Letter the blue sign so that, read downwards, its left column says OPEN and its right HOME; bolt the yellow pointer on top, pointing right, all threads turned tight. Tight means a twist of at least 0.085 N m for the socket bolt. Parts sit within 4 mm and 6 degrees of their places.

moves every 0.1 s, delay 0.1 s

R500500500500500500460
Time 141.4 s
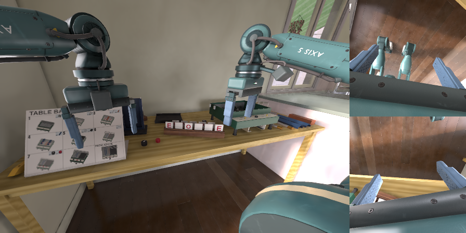C522 R551537337500600501417500445110e605510292 L457541314500600500582500557110e420499250 E466522

R501502500500503500460 L498500497
R502504501500508500460 L494499493
R504509503500516500460 L487497485
R507515504500526500460e503499492 L480496476
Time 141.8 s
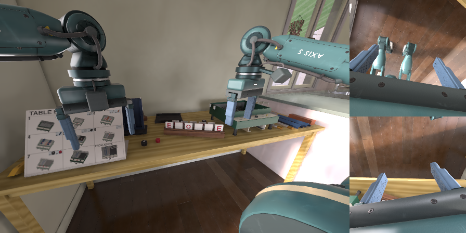C522 R551538337500600501412500452083e605510292 L455541311500600500582500557110e418498249 E466522

R510519505500534499460e501489483 L474494468
R512521505500539499460e500487481 L470493463
R512523506500541500465e500491485 L468493461
R513524507500541500500e499493488 L467494461
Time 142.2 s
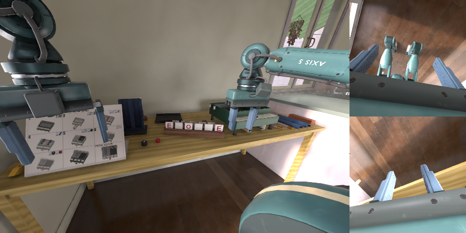C522 R556547339500600500400500503047e606507287 L444538297500600500582499557110e406497237 E466521

R513523506500541499500 L467494461
R512523506500542499500e500498494 L467493461e477504460
R512524506501542500500e500497496 L468493461e480506460
R512524506501542500500 L468493461e480510461
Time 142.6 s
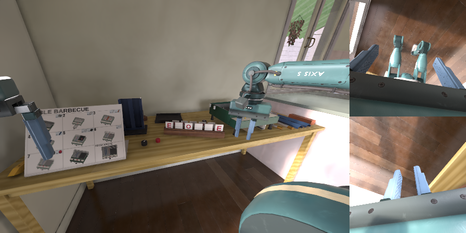C522 R562558342500600500422500562026e606505283 L430535279501600500582499557110e394498219 E466521

R512523506500542499500 L468494461e482512461
R512523506500542500500 L468494461e485514461
R513523507500542500500 L468493462e488516462
R512523506500541500500 L467493461e491516463
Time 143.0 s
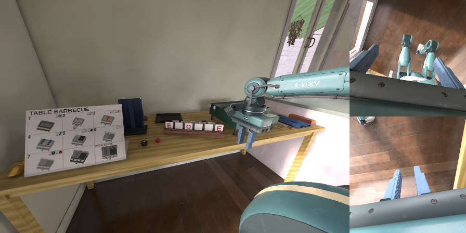C522 R567568345500600500474500597026e604501281 L416533262501600500582499557110e386504201 E466522

R511522506500539499500 L469494463499500501500e494514464
R511520505500536499500 L473494467e499508466
R509516504501528500500 L479495475e504502470
R505510503501518500500 L486497483e506499478
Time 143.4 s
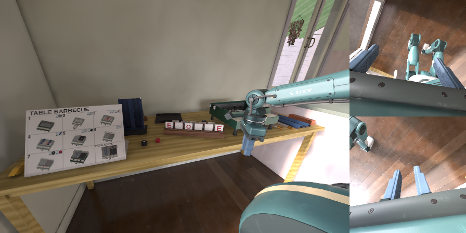C522 R572578348500600499530501595026e600498283 L403530247500600500583500556110e383510185 E466522

R502505501500510500500 L493499491e504498488
hold
hold
R500500500
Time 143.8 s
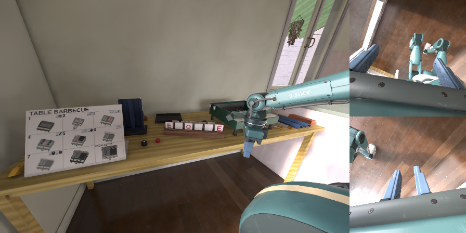C522 R573580348500600500542500591026e599497284 L401530243500600500583500556110e385509179 E466522

hold
B503499501
B509498503
L499500501 B519497506
L499500501 B529495509
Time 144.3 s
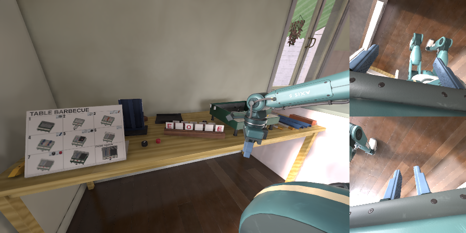C522 R573579348500600500542500591026e599497284 L401530243500600500583500556110e385509179 E466521

B537493512
R500501501 B545491514
B551490516
B557489518
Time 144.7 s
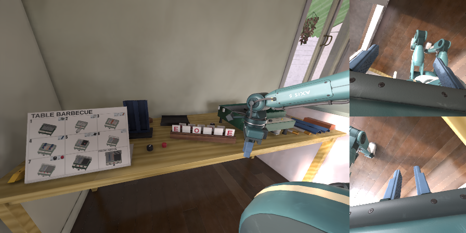C522 R573579348500600500542500591026e599497284 L401530243500600500583500556110e385509179 E466521

B562489519
B565488520
B566488521
B567488522
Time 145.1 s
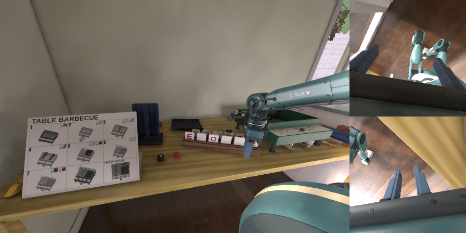C522 R573580348500600500542500591026e599497284 L401530243500600500583500556110e385509179 E466521

B566488521
B563488520
B559489519
B555490518
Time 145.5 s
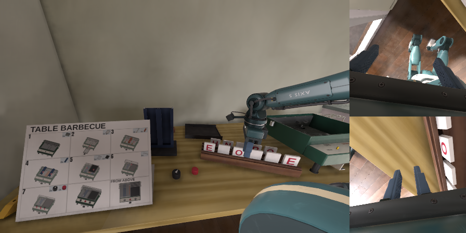C522 R573580348500600500542500591026e599497284 L401530243500600500583500556110e385509179 E466522

B549491515
B542492513
B534494511
B525495508
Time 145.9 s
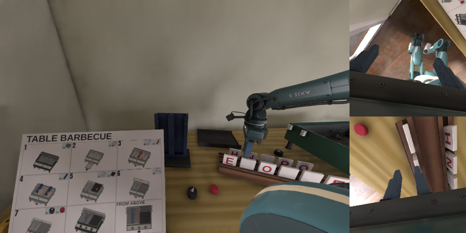C522 R573580348500600500542500591026e599497284 L401530243500600499583500556110e385509179 E466522

B516497505
hold
hold
hold
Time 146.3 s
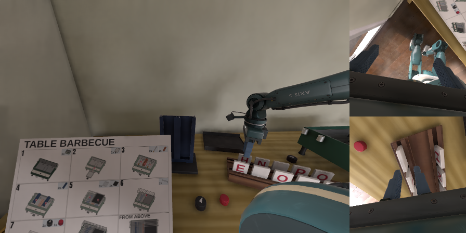C522 R573580348500600500542500591026e599497284 L401530243500600499583500556110e385509179 E466522

hold
hold
hold
R501505499
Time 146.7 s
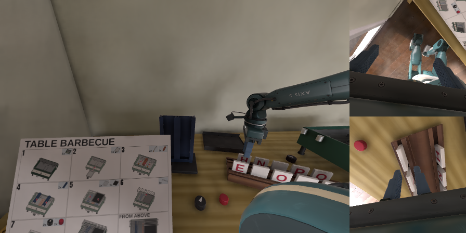C522 R573580348500600500542500591026e599497284 L401530243500600500583500556110e385509179 E466522

R503509499
R503511499
R503510500
R502507500
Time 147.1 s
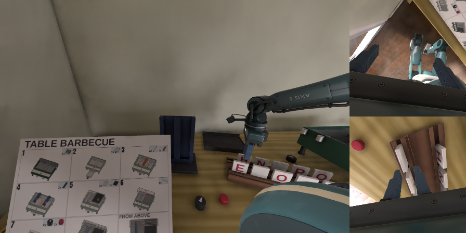C522 R574583348500600500542500591026e600498285 L401530243500600500583500556110e385509179 E466522

hold
hold
hold
E492507
E471526
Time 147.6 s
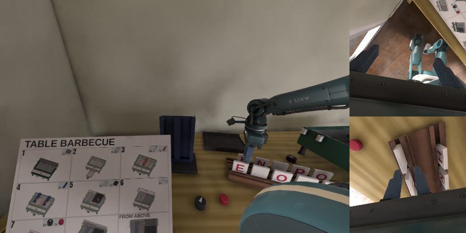C522 R574585348500600500542500591026e600499285 L401530243500600500583500556110e385509179 E466522

E447547
E436557
E447547
hold
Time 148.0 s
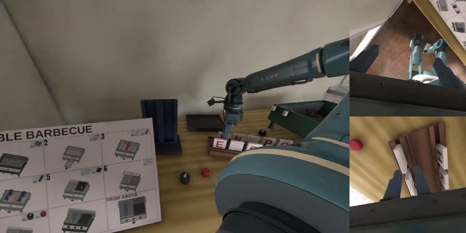C531 R552581360500600500526500597026e588495302 L399526226500600500572500570110e395506160 E456530

hold
hold
hold
hold
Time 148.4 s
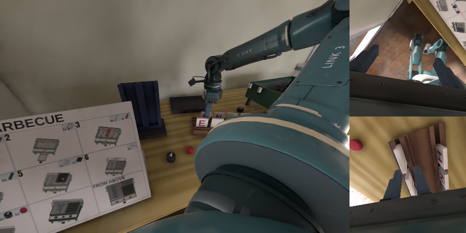C536 R537579365500600500515500599026e579493312 L400524216500600500564500577110e403503150 E450536

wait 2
R496502498500498500500
R492506495500496500500
R491514494500495500500
R491520494500496500500
